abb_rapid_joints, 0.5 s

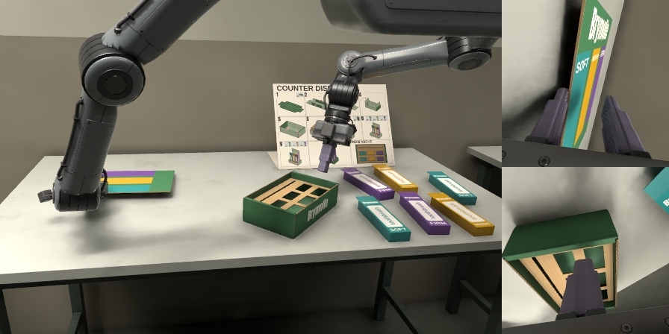R joints 54 19 -85 83 -72 -8 12, 348 4 103, -31 30 -90, -71 -71 1, 0. L joints 7 52 -70 39 49 22 1, 428 606 42, 94 -6 -34, 34 -2 94, 41. Torso joints 578. Base. Camera -641 396 481, 92 -18 -34, -18 -98 3
T_ROB_R: MoveAbsJ [53.5,19.0,-84.8,83.3,-71.6,-8.2,11.9], vmax, fine, tool0;
T_ROB_R: g_MoveTo 0.0;
T_ROB_L: MoveAbsJ [7.1,52.0,-70.4,39.4,49.2,21.7,1.5], vmax, fine, tool0;
T_ROB_L: g_MoveTo 41.5;
Set_torso [577.7];
Set_base [0.0,0.0,0.0];

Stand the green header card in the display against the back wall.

T_ROB_L: g_MoveTo 26.9;
Set_base [-0.1,0.0,0.0];
